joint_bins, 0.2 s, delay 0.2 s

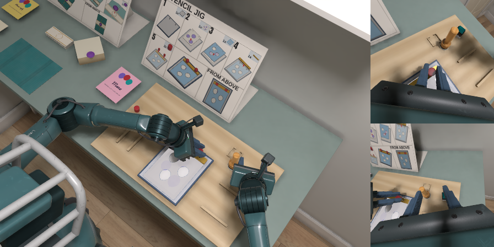R joints 72 79 -58 117 -105 57 25, 521 -319 156, 74 23 -64, 29 -96 -1, 52. L joints 80 4 -76 83 -117 67 25, 521 -155 73, 37 -49 -79, -80 -60 0, 19. Torso joints 254. Base. Camera 8 -358 1151, 46 24 -86, 52 -86 4

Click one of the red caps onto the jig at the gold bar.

128 128 128 128 128 128 128 120 127 128 127 128 127 127 128 21 128 128 128 128
